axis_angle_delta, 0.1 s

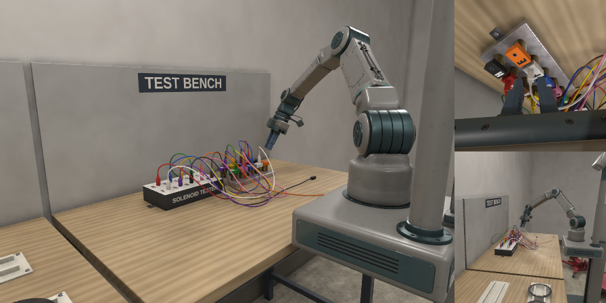R 603 -255 136, 26 33 -91, -85 53 -5, 20. Base. Camera -201 786 377, 70 -69 -20, -70 -71 -1

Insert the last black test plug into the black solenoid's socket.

position: -1.1 -1.4 2.9; rotation: -0.92 0.28 0.29 10.4
base: 0.0 0.0 0.0
